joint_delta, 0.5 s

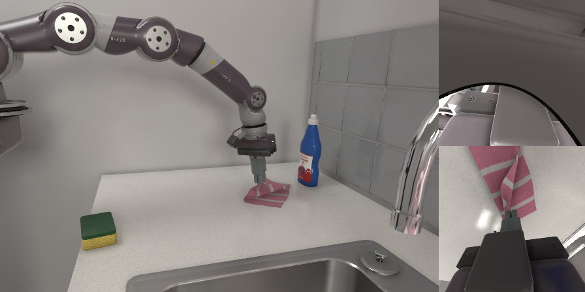R joints 84 72 9 44 -2 45 -35, 112 -779 62, -1 -16 -99, -75 -65 12, 2. L joints -36 17 2 112 0 49 36, 349 -26 289, 0 0 -100, 0 -100 0, 94. Torso joints 849. Camera -615 -454 347, 93 -27 -24, -27 -96 2

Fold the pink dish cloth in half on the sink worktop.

R548588472425502482453501 L500500500500500500500500
